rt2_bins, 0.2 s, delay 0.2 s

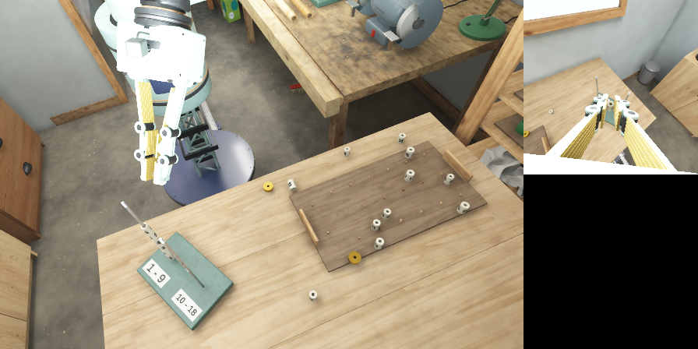R 682 -61 350, 49 -44 -75, -67 -74 -1, 15. Camera 1100 46 805, -57 12 -81, 36 93 -12

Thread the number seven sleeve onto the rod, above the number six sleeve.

0 130 107 129 128 128 124 255
